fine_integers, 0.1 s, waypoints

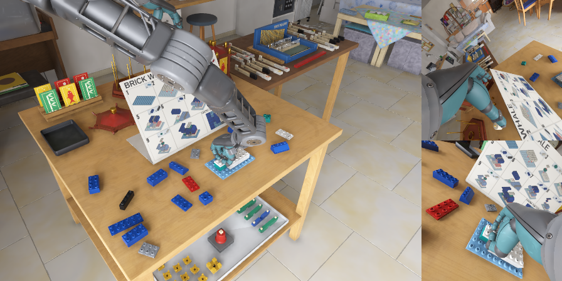R 437 -365 28, 0 3 -100, -1 100 3, 0, tips 18 36 103, 19 59 105, 6 43 74, -10 40 66. L 458 -53 378, 0 0 -100, -100 0 0, 96, tips 15 12 123, 21 -106 124, 4 -106 125, -13 -107 122. Base. Camera -103 -931 747, 51 59 -62, 76 -65 0
43746,-36543,2788,175,-31382,-481,38,1758,3606,10296,1855,5944,10502,637,4345,7443,-1007,4025,6572,45779,-5280,37778,22211,-22213,24,9600,1509,1202,12308,2108,-10571,12422,398,-10625,12528,-1253,-10685,12156,0,0,0

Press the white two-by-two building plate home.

43226,-36456,1480,173,-31302,-762,469,1758,3306,10696,1755,6244,10802,628,4346,7470,-938,4021,6557,45713,-5108,37765,22216,-22213,-5,9600,1509,1202,12308,2108,-10571,12422,398,-10625,12528,-1253,-10685,12157,3,1,3
